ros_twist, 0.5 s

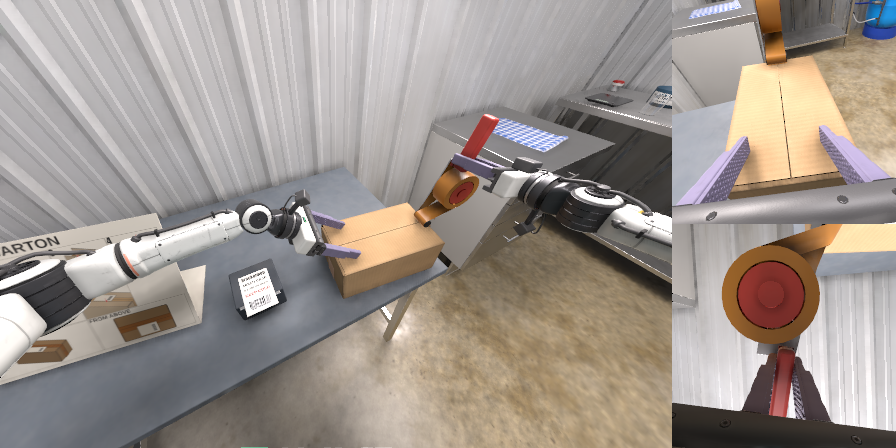R 660 -320 1075, 91 37 -16, -34 92 19, 22. L 547 -30 901, 28 -76 -59, -94 -34 0, 100. Base. Head 0 46. Camera 148 0 1365, 70 0 -71, 0 -100 0

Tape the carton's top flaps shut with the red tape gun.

right_twist: {linear: {x: -0.042, y: 0.116, z: 0.012}, angular: {x: -0.26, y: -0.10, z: 0.00}}
right_gripper: {position: 0.000}
left_twist: {linear: {x: 0.000, y: 0.000, z: 0.000}, angular: {x: 0.00, y: 0.00, z: 0.00}}
left_gripper: {position: 0.100}
cmd_vel: {linear: {x: 0.000, y: 0.000}, angular: {z: 0.000}}
head: {pan: 0.00, tilt: 0.00}
